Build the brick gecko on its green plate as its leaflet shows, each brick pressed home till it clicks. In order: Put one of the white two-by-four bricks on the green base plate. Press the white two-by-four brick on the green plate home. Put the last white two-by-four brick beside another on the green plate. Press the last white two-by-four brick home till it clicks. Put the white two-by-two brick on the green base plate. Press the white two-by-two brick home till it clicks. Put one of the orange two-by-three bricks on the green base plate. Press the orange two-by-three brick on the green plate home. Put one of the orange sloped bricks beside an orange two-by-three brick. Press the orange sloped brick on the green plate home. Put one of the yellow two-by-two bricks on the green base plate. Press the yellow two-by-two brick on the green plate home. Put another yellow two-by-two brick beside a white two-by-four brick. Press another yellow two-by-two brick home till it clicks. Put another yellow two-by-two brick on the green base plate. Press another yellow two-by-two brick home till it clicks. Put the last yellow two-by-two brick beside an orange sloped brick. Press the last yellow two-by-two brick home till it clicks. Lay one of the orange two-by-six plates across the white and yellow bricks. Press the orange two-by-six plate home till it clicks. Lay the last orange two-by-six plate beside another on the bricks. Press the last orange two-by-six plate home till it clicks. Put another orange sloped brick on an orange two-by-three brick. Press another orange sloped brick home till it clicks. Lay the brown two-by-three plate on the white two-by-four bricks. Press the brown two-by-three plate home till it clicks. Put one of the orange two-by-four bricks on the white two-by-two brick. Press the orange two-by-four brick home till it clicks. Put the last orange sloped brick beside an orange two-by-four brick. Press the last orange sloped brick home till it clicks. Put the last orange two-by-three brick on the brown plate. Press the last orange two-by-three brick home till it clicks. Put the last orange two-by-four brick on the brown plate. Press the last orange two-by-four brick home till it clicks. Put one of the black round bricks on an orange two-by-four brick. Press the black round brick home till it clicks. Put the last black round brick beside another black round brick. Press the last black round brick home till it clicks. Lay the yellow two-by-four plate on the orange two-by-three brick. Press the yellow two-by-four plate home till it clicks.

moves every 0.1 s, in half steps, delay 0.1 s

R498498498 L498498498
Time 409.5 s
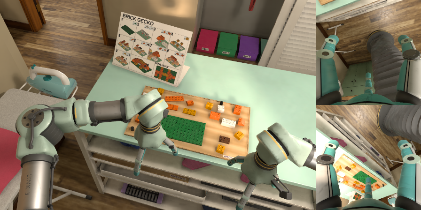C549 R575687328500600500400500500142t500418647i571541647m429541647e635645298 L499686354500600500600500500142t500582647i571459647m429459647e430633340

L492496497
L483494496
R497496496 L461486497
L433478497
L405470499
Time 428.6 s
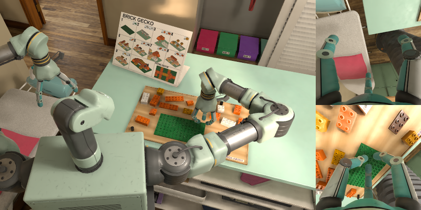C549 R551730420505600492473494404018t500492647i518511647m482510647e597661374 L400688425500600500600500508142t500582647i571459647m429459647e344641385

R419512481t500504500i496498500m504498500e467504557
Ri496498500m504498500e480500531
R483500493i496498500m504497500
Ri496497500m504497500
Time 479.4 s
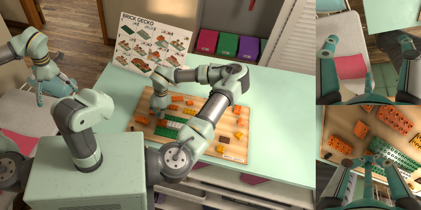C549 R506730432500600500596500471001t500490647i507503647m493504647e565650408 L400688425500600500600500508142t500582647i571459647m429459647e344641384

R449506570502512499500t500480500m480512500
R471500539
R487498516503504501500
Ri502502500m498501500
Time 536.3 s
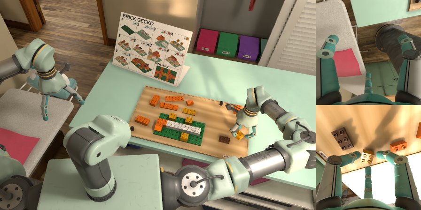C549 R600739411500600500591500540040t500472646i525514646m475514646e613661344 L410688409500600500600500508142t500582647i571459647m429459647e354641368

Rt500504500i496498500m504498500
Rt500504500i496498500m504498500
Rt500501500i499499500m501500500
Rt500505498i493496497m508496497
Rt500511495i486492493m514492493
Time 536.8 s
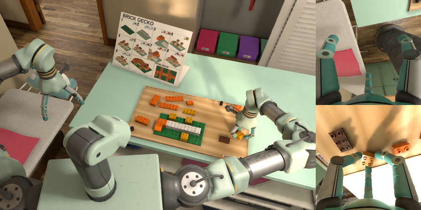C549 R599740411500600500591500541034t500476646i522513647m478513647e613661344 L410688409500600500600500508142t500582647i571459647m429459647e354641368

R496494498t500514494i482489491m518490491
R486476497500496500500
R467454498501492497500i483490492
R424436499502484496500
R381432500502476496500
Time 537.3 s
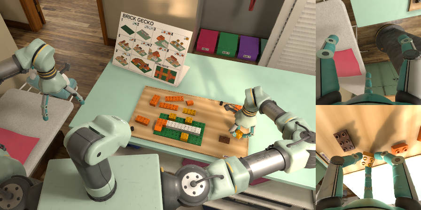C549 R597736411500600500590500543032t500477646i522512646m479512646e613660343 L410688409500600500600500508142t500582647i571459647m429459647e354641368

R345446501503470493500
R325468500502464492500e463466584
R316486499502462492500e450466603
R314494498503462493500e436466615
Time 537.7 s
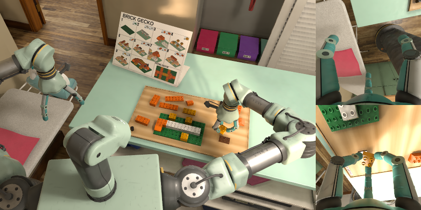C549 R571729411505600502581495559032t500477646i522512646m479512646e608655354 L410688409500600500600500508142t500582647i571459647m429459647e354641368

R312496496501462494500
R312498496501462494500
R311504498500462493500
R315510497500462493500
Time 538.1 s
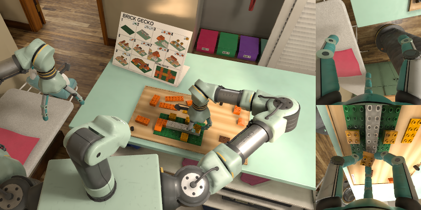C549 R542729411508600504567492574032t500477646i522512646m479512646e595651374 L410688409500600500600500508142t500582647i571459647m429459647e354641368

R330512497500466493500
R357508497499470496500
R400504496501480497500
R444500497
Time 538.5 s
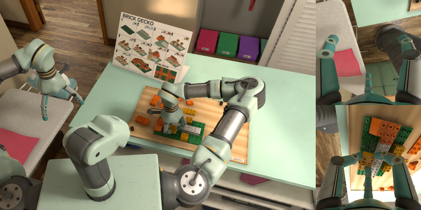C549 R518731411511599505553490584032t500477646i522512646m479512646e576650390 L409688409500600500600500508142t500582647i571459647m429459647e354641368

R476498497
hold
R499498498501498502500
hold
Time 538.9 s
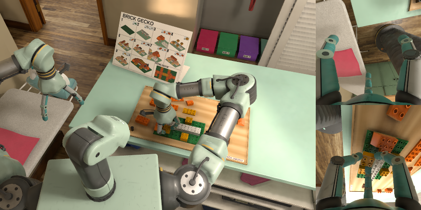C549 R515731411511599506552489585032t500477646i522512646m479512646e573650392 L410688409500600500600500508142t500582647i571459647m429459647e354641368

hold
hold
R501506502491498504500
R503516505481498508500
R504526509474496511500
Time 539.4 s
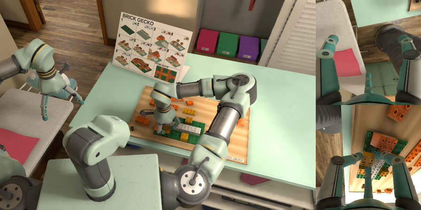C549 R515731411510599504551491586032t500477646i522512646m479512646e574651392 L409688409500600500600500508142t500582647i571459647m429459647e354641368

R504528509472496512500
R505526507477496509500
R502520503
R502512499
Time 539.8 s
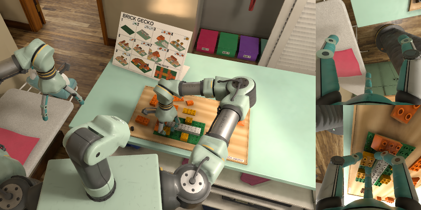C549 R515735413505599491549505587032t500477646i522512646m479512646e574654392 L410688409500600500600500508142t500582647i571459647m429459647e354641368

R499506496
R502504492
R505504489501500502500
R506502488507500503500i483491492m517493492
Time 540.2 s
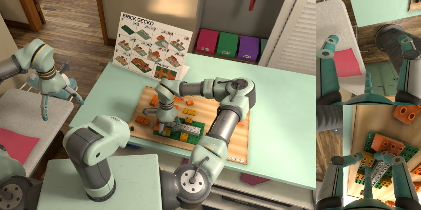C549 R516737412504599489549508587032t500477646i521512646m479511646e575656392 L410688409500600500600500508142t500582647i571459647m429459647e354641368

R506502488512500506500
R505502489516500509500
R504502492518500509500t500509496i487493494m513494494
Rt500503499i495497499m505498499
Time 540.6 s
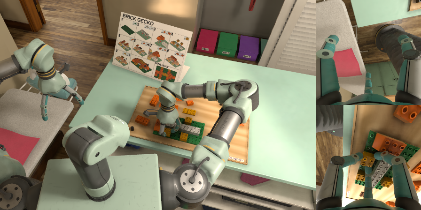C549 R516737412500600495549504587032t500477646i521512646m479512646e579657389 L409688409500600500600500508142t500582647i571459647m429459647e354641368

Rt500499500i501500500m499500500
Rt500498500i501501500m498501500
Rt500497500i502502500m497501500
Rm498501500
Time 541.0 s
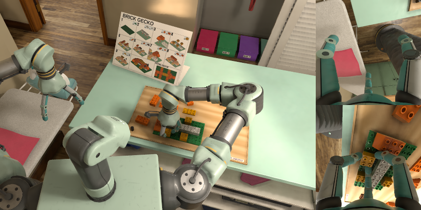C549 R516738411498600499549501587036t500475646i523513646m477513646e580657388 L410688409500600500600500508142t500582647i571459647m429459647e354641368

hold
Rt500499500m499501500
R501496497t500498500i501500500m499501500
R499490498
R499482498
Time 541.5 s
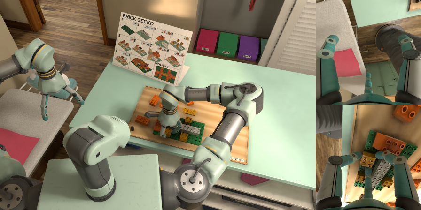C549 R516738411498600499549501587041t500472646i525515646m475514646e580657388 L410688409500600500600500508142t500582647i571459647m429459647e354641368

R500470500502500499500
R500462500501500497500t500503500i497498500m503499500
R500466500t500504500i496498500m504498500
Ri496498500
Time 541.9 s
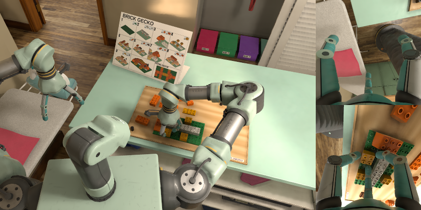C549 R516734412499600500549501587041t500471646i525514646m475514646e580655388 L410688409500600500600500508142t500582647i571459647m429459647e354641368

Rt500504500i496498500m504498500
Rt500504500i496498500m504498500
Ri496498500m504498500
Rt500504500i496498500m504498500
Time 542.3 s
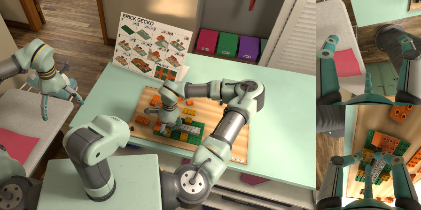C549 R516732412500600500549501587029t500477646i519511647m480511646e580653388 L410688409500600500600500508142t500582647i571459647m429459647e354641368

Rt500504500i496497500m504498500
Ri496497500m504498500
Rt500504500i496497500m504498500
Rt500504500i496498500m504497500
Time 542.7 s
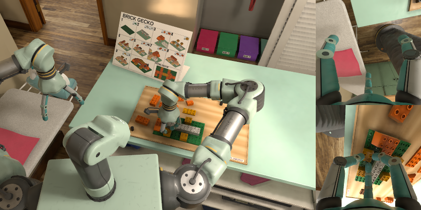C549 R516732412500600500549501587020t500482646i515508647m485509646e580653388 L410688409500600500600500508142t500582647i571459647m429459647e354641368

Ri496498500m504497500
Rt500504501i495498500m504497500
Rt500504501i495497500m504498500
Rt500504500i495497500m504498500
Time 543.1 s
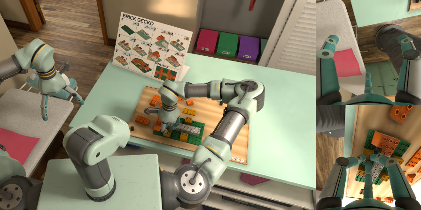C549 R516732412500600500549500587010t500486647i510506647m489506647e580653388 L410688409500600500600500508142t500582647i571459647m429459647e354641368

Rt500506500i495497500m504498500
Rt500506500i495497500m504497500
Rt500505500m505497500
Rt500503498i496497497m504498498
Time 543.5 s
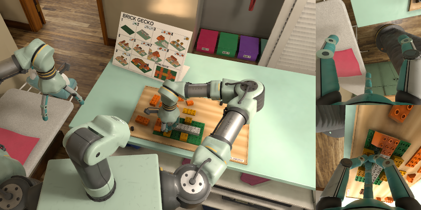C549 R516732412500600500549501587000t500492647i506504648m492504647e580653388 L410688409500600500600500508142t500582647i571459647m429459647e354641368

Rt500505497i493496496m507496496
R499502498502500499500t500506497
R497506499
R496514498m506497497
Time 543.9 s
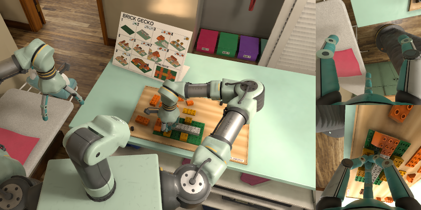C549 R516732412500600500549500587000t500492647i506503647m493504647e580653388 L410688409500600500600500508142t500582647i571459647m429459647e354641368

R496520498t500505498
R501524497
R501528497t500512494i485490490m516491490
Rt500521487i475484479m527485479
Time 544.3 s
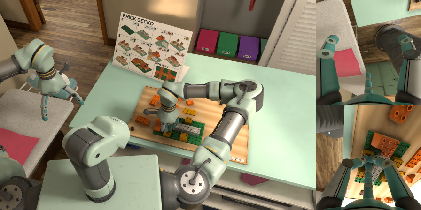C549 R516733412500600501549499587000t500494646i504504647m493504647e579654389 L410688408500600500600500508142t500582647i571459647m429459647e354641368

Rt500525483i469481472m532482472
Ri470481474
Ri471482475
hold
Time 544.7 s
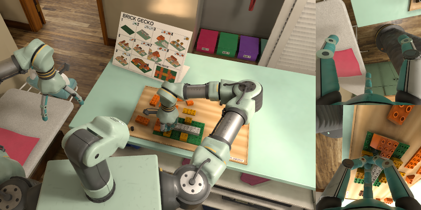C549 R515734412500600501548499587000t500494646i503503645m493502647e579654389 L409688408500600500600500508142t500582647i571459647m429459647e354641368

hold
R504516495
R504510495
R503504498
R503498498
R502496499
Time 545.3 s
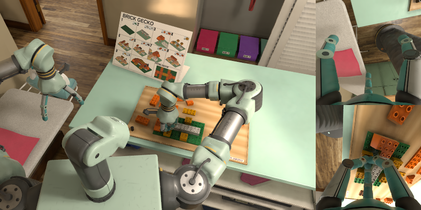C549 R515733412500600501548500587000t500494646i503503645m493502647e579654389 L409688409500600500600500508142t500582647i571459647m429459647e354641368

hold
Rt500517489i479486483m524488481
Rt500503497i495496495m508497494
Rt500493500i508503500m496504499
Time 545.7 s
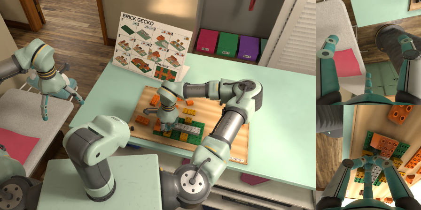C549 R515733413500600500548500587000t500493646i504503646m493502647e579654389 L410688409500600500600500508142t500582647i571459647m429459647e354641368

Rt500492501i509504501m494505500
Rt500494501
Rt500496501
Rt500497500
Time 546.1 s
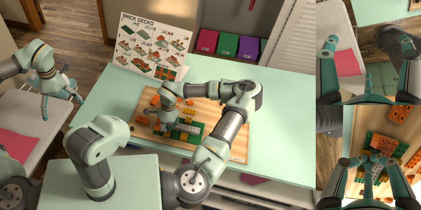C549 R515733413500600500549500587010t500488646i512507647m489506646e579654389 L410688409500600500600500508142t500582647i571459647m429459647e354641368

R501496497t500497501m497502501
R501484497t500497501
R501472497
R500478493m500501500
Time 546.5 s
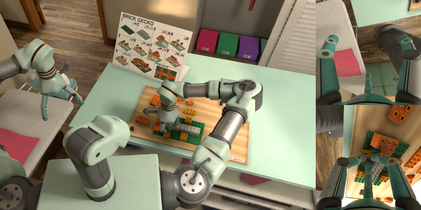C549 R515732412500600500549500587014t500485647i512507647m487508647e579654389 L410688409500600500600500508142t500582647i571459647m429459647e354641368

R500492490t500505500i496498500m504498500
R500504490t500506500i496497500m505497500
Rt500506500i495497500
Rt500506500i495497500m505497500
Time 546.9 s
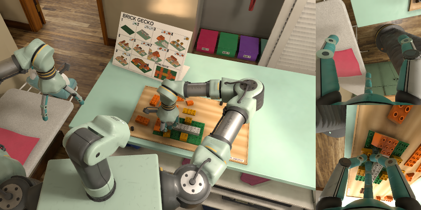C549 R516731411500600500549500587005t500490647i509505647m490506647e579653388 L410688409500600500600500508142t500582647i571459647m429459647e354641368

Rt500506500i495497500m505497500
Rm505497500
Rt500505498i494496497m506497497
Rt500506497i493496496m506496496
Rm506497496
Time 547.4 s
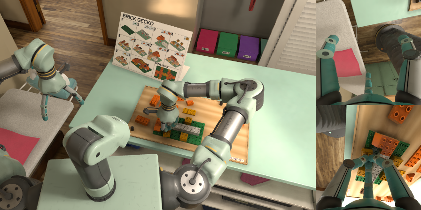C549 R516731411500600500549500587000t500493648i506504648m493504647e579653388 L410688409500600500600500508142t500582647i571459647m429459647e354641368

Rt500506497i493495496m507496496
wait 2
R499506498
R499514498
R499524498i493496496m506496497
R501526497
R502528496t500505497i494497497
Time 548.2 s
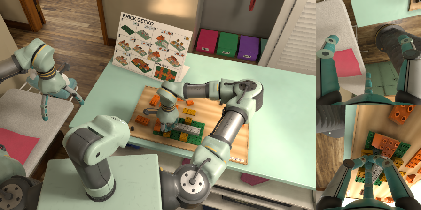C549 R515733412500600501549499587000t500493648i505504647m493504647e579654389 L410688409500600500600500508142t500582647i571459647m429459647e354641368

R502532496
R504534495i496497498
R504532495t500509495i491494495m511494494
Rt500519489i480488486m522488484
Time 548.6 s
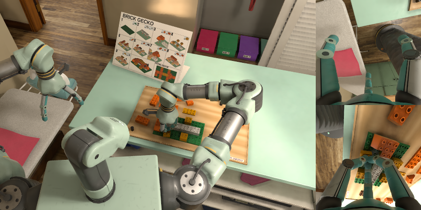C549 R515733412500600502549499587000t500493647i504503645m493503647e579655389 L409688408500600500600500508142t500582647i571459647m429459647e354641368

Rt500527482i471483475m531483473
Ri471483475
Rt500527482i471482476m532484473
R507526493t500525485i474483480m529485477
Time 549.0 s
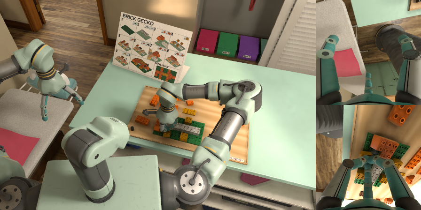C549 R515734412500600502548499587000t500494647i503504644m493502646e579655389 L409688408500600500600500508142t500582647i571459647m429459647e354641368

R507512493t500524485m529485478
R507496493t500524484i474483479m529485476
R507480493t500525483i473483478
R505466494497504499500i472482476m531484474
R503464491500520500500t500526482i471482474m531483473
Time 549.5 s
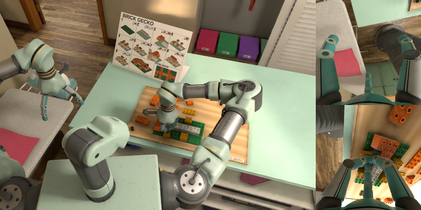C549 R515733412500600501548500587000t500494647i504504646m494502647e579654389 L409688409500600500600500508142t500582647i571459647m429459647e354641368

R499472488500540500500
R500486486500562500500t500515489i482488484m521489483
R500494486500572500500t500492498i504501497m499502496
R500498490500560500500t500478501i520510501m483511500
